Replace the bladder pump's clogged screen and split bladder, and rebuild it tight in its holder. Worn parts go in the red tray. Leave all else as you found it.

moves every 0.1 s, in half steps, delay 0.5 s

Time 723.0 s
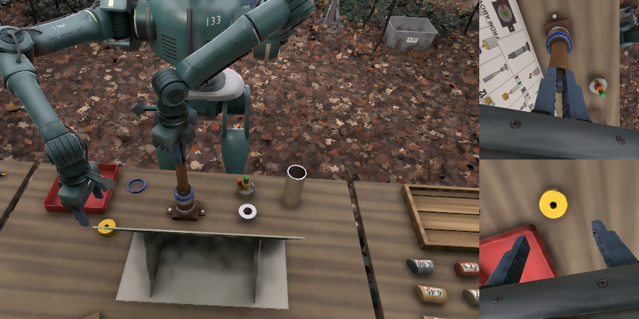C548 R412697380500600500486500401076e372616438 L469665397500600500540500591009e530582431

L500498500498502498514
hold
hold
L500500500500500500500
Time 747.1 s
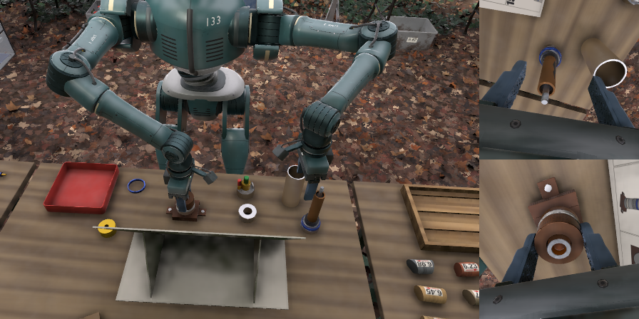C548 R469710397500600500486500401050e407623423 L546677388501600500495500600078e590610447

R500460500 L445560509500534502500
R500468500 L459554507498534500500
R500482502 L474542505498534500500
L488530503500532502500
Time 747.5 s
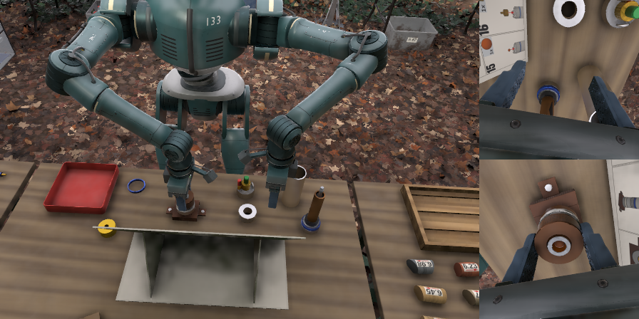C548 R469709397500600500486500401050e406621423 L530688390501600500518500598078e582612438

R500498500 L496516500500520502500
hold
L500500500
hold
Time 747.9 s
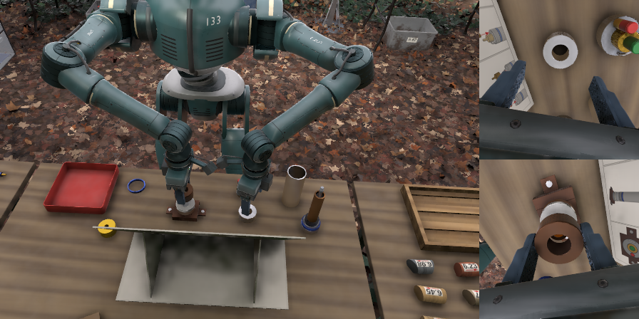C548 R469701397500600500486500401050e405617424 L517701393500600500543500590078e573618430

R496498500 L500504500500500500490
R478488505 L500520502
R455478507 L500538504e493512495
R429480513 L500548504e485516490
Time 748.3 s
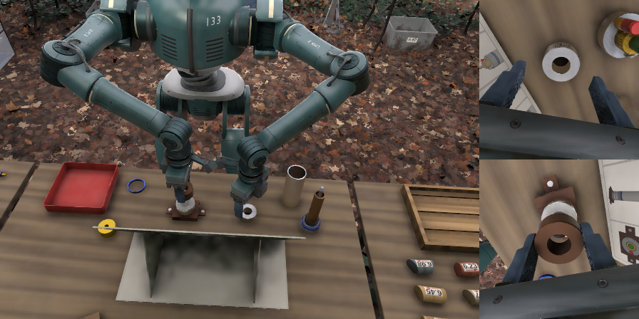C548 R469699397500600500486500401050e405617424 L514707393500600500559500581078e572621429

R409486517e419476528 L502548502e487522491
R400492520500500500500e410478537 L502538502
R395492519 L500526502500500500460
R395496519 L500512500500500498460
R396500521 L500504498500500500460
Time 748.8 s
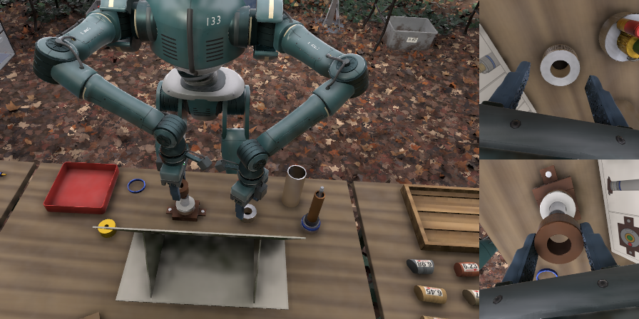C548 R464697398500600500486500401050e400614425 L514711393500600500559500581068e571622428

R396502521 L500500500500500500460
R395504519e425500563 L500500500500500500490
R395508519e433504564 L500500500500500500490
R397514518e437514566 L500500500500500500490
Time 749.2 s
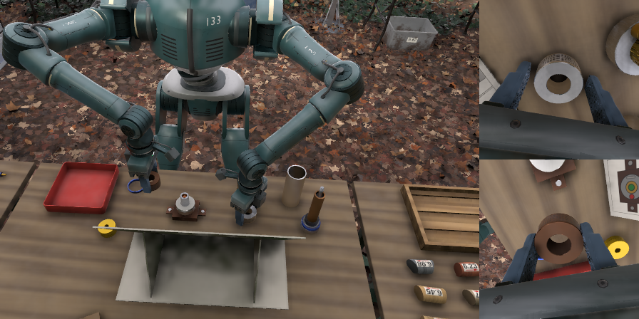C548 R446695402500600500486500401050e381610433 L514719394500600500559500581067e569626427

R401526518e440534568
R407538517498500502500e449542562
R429560513
R457576507e484544518
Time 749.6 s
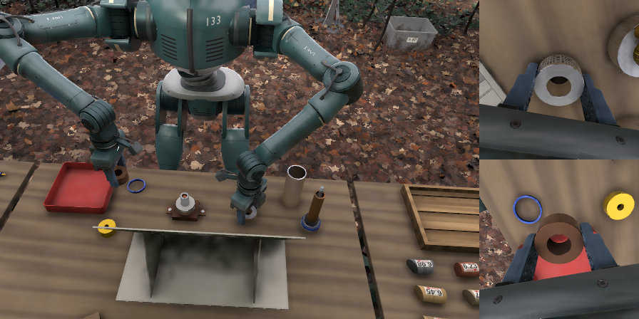C548 R421695407500600500486500401050e364611446 L514720394500600500559500581050e569627427

R480578502
R494568501
R500550500
R502532500
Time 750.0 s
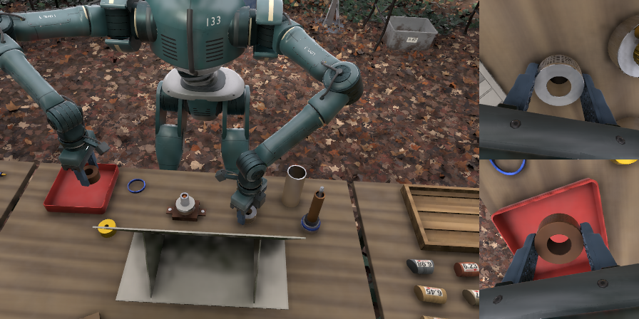C548 R400701411500600500486500401050e351617460 L514720394500600500559500581050e569626427

R502514500
hold
hold
R500506500500500498517 L498480500
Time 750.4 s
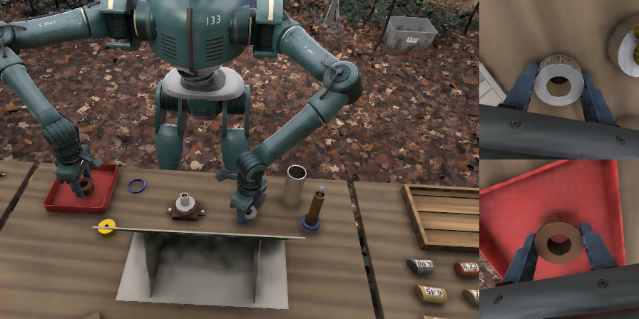C548 R394716412500600500487500401050e350625461 L514720394500600500559500581050e569626427

L498458500
L494432499
L486412500
L468402504
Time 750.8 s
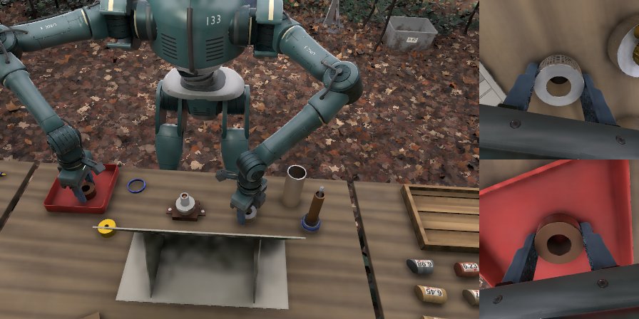C548 R394720412499600500487500401050e350627460 L514720394500600500559500581050e569626427

R500494500 L449406508
R500472500 L425424511
R502446498500500500487 L407444513e434466474
R511426493 L397468514
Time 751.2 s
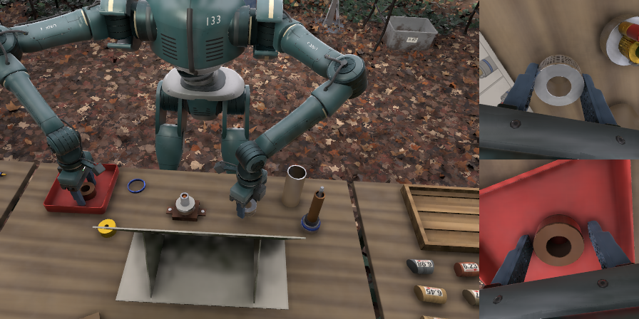C548 R394721412500600500487500401067e350627460 L513709394500600500559500581050e571622428

R522414485 L391488515
R535410474e514462482 L389504517
R544414467e522460469 L391512517
R548422466e528464464 L407522513
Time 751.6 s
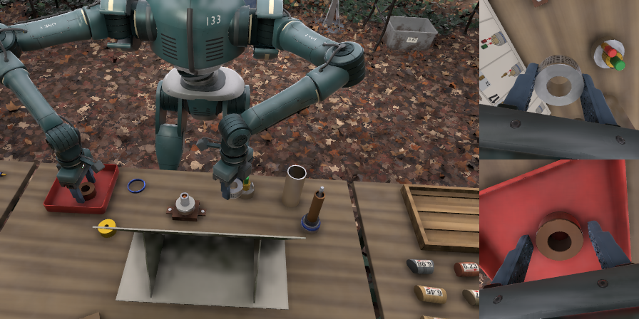C548 R394717412500600500487500401067e350626461 L500691396500600500559500581050e567613427

R547432468 L425532511
R539446473 L455536507
R530458478 L478532503
R515478488 L494520501
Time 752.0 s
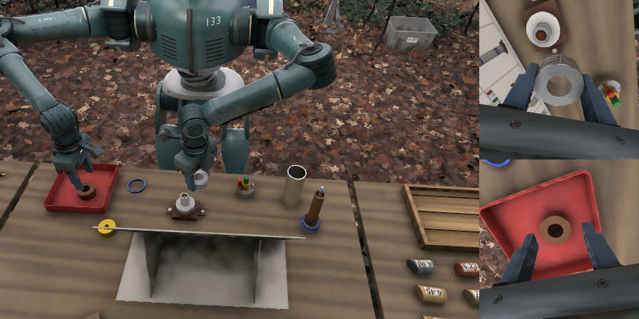C548 R399699408500600500487500401054e350620461 L477689400501600500559499581050e548611420

R506494497
hold
hold
L507498491509500493500
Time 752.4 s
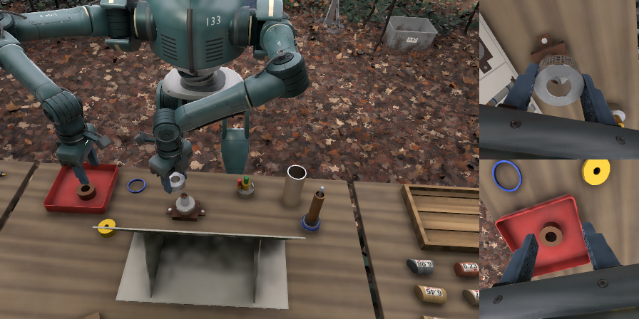C548 R408685401500600500486500401054e356613454 L463696402501600500559499581050e533615418

L516498482520500485500
L521500477526500481500
L523502477526500481500
L518506484520500485500
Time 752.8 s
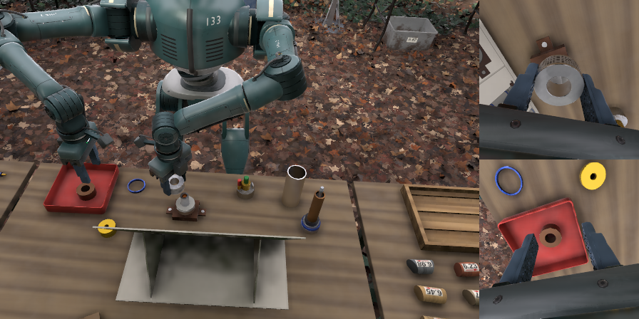C548 R410683400500600500486500401054e357612452 L463697402500600500559500581050e532617417

L511514491513500490500
L505514495505500495500
L502510500
L502506504
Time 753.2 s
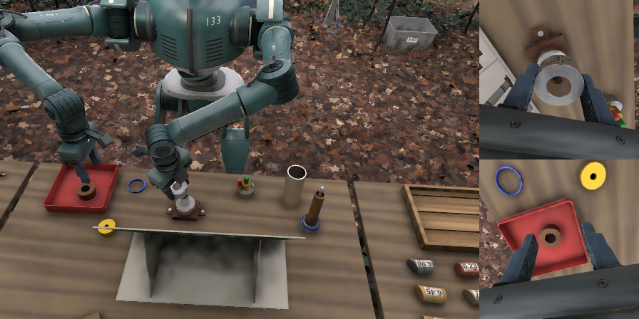C548 R410683400500600500486500401054e357612452 L466697398511598515558482579050e527620417

L505502505
L505500505
L503500506498500500500
L502502504487500510500
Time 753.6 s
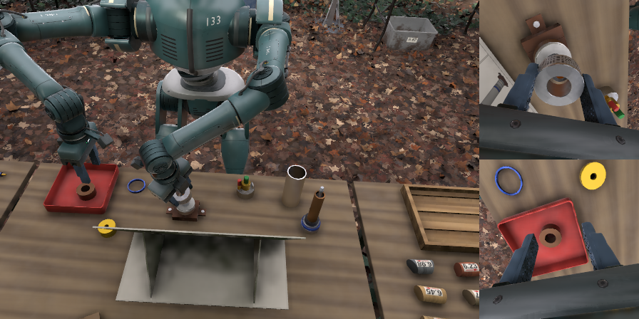C548 R410683400500600500486500401054e357612452 L469700396517596523556471577050e522624417

L502502502476500519500
L502504500470500522500
L500506500470500522500
L498508500482500514500
